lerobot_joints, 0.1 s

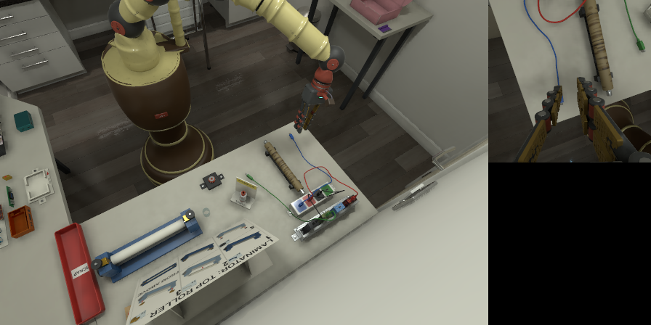R joints -49 47 17 54 -17 65 -120, 587 529 961, 18 -21 -96, -7 -98 20, 25. Torso joints 243. Base. Camera 1048 52 1757, -43 21 -88, 37 93 4
{"j1.pos": -49.1, "j2.pos": 46.9, "j3.pos": 16.9, "j4.pos": 53.9, "j5.pos": -17.3, "j6.pos": 65.3, "j7.pos": -120.3, "grip.pos": 19, "t1.pos": 243.5, "forward.pos": 0.0, "left.pos": 0.0, "turn_left.pos": 0.0}

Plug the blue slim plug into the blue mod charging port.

{"j1.pos": -46.5, "j2.pos": 49.2, "j3.pos": 15.8, "j4.pos": 52.4, "j5.pos": -6.3, "j6.pos": 66.8, "j7.pos": -129.5, "grip.pos": 19, "t1.pos": 243.5, "forward.pos": 0.0, "left.pos": 0.0, "turn_left.pos": 0.0}
